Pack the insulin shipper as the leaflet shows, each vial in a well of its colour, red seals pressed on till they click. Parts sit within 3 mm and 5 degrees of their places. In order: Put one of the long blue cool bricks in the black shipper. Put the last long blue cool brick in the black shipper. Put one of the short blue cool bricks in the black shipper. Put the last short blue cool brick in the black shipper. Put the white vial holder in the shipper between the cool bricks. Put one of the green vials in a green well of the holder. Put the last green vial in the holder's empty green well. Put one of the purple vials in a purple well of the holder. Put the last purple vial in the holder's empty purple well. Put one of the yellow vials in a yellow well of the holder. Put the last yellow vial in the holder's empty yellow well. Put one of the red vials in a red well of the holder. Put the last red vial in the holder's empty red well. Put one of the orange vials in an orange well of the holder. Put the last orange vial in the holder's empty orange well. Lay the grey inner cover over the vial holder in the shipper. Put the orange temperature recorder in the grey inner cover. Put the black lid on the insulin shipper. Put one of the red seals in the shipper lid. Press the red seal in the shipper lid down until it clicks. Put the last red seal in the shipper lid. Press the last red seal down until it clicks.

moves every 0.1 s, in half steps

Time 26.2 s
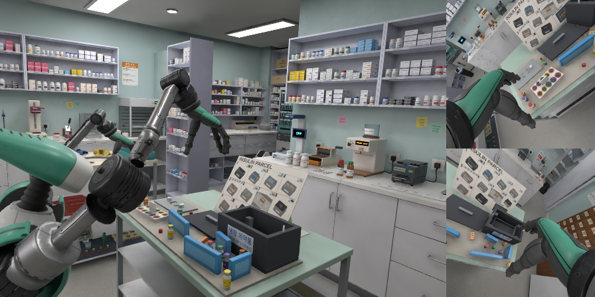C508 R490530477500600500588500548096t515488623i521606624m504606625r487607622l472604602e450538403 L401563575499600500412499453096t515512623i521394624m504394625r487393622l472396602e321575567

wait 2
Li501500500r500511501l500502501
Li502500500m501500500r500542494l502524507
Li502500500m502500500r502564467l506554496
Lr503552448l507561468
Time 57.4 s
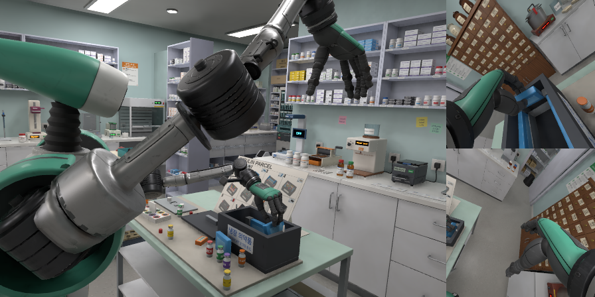C508 R561486418500600500593500537096t515488623i521606624m504606625r487607622l472604602e500492356 L546590484527593475446536576013t515467623i523439625m507438624r490458556l478458551e440567509

L512526508485500512500
L508522503
L503514501499500503500
L499512498
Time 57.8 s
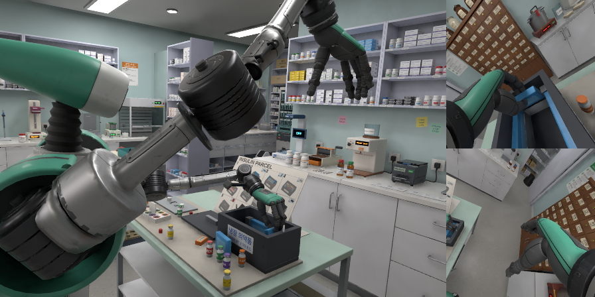C508 R561486418500600500593500537096t515488623i521606624m504606625r487607622l472604602e500492356 L548594485523593470444537574013t515467623i523439625m507438624r490458556l478458551e444567506

L500510500
L500506500
hold
hold
hold
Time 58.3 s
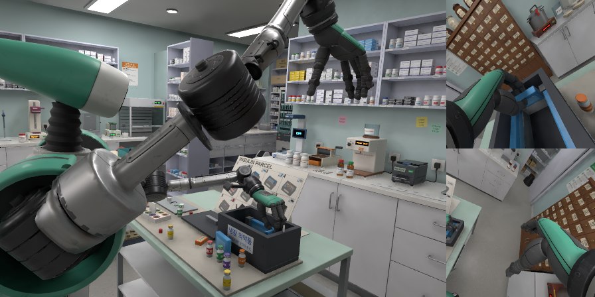C508 R561486418500600500593500537096t515488623i521606624m504606625r487607622l472604602e500492356 L548596485523593471444537574013t515467623i523439625m507438624r490458556l478458551e444568505

L498498501497500497500t501492498i500504499m499504499
L498496501492500495500t499500500i500501500m500501500
L499494503486502490500t500501500i500499500m500499500
L499494503480502486500t500501500i500499500
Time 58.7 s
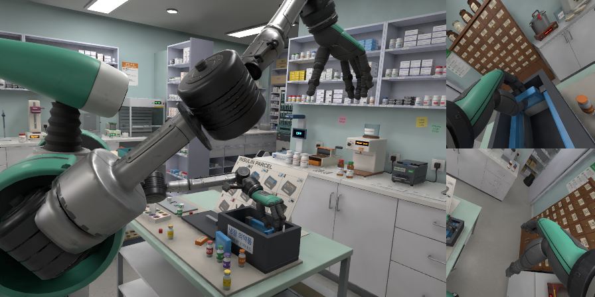C508 R561486418500600500593500537096t515488623i521606624m504606625r487607622l472604602e500492356 L548595485527590465446544572015t515469624i523438625m507438625r490458556l478458551e444569505

L503494497475502484500
L505496492474500482500m500499500
L504498494484500487500
Lt500501500i500499500r500502503l500501501
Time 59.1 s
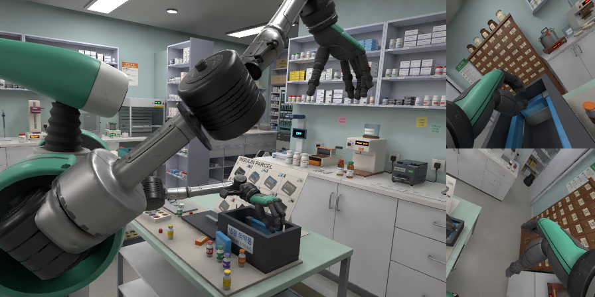C508 R561486418500600500593500537096t515488623i521606624m504606625r487607622l472604602e500492356 L549594483536579451453561564016t515469624i523437625m507437625r490458556l478458551e443574503

Lt500502500r500502506l501502505
Li500498500m500499500r500501505l500502504
L497494499501500502500i500499500l501502504
L496468501512500510500r500500502l501502503
